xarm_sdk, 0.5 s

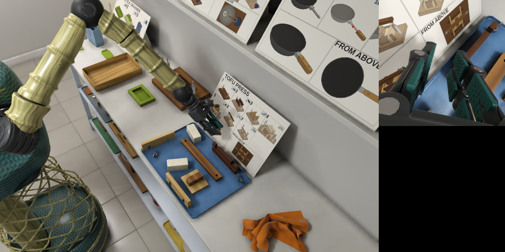R 778 -544 131, 33 -58 -74, -92 -38 -11, 29. Base. Camera 69 -1203 1187, 44 52 -73, 76 -65 -1
arm.set_servo_cartesian([778.2, -543.6, 130.6, -171.7, -41.3, -73.1])
arm.set_gripper_position(218)
base.move(0.0, 0.0, 0.0)

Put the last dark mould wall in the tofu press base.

arm.set_servo_cartesian([766.7, -587.0, 120.5, -177.4, -45.4, -89.9])
